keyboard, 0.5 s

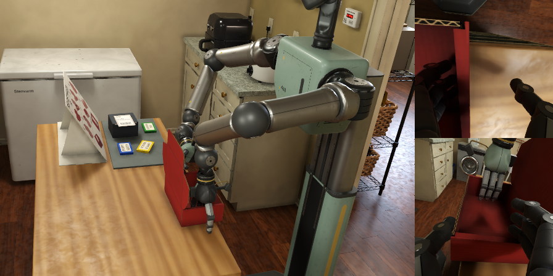R 27 879 1448, 23 22 -95, -90 -31 -30, 82, tips 0 -52 145, 23 48 146, 0 48 147, -23 46 147. L 70 932 1221, 6 99 -15, 31 -16 -94, 80, tips 0 50 145, 23 -54 147, 0 -48 147, -23 -47 147. Base. Camera 1821, 4 45 89, 100 -9 0

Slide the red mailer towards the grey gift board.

R> a64 w46 e1 x4 thumb 0 2 -1 ring 0 2 -1 L> a66 w46 index 0 6 0 ring 0 -2 -1
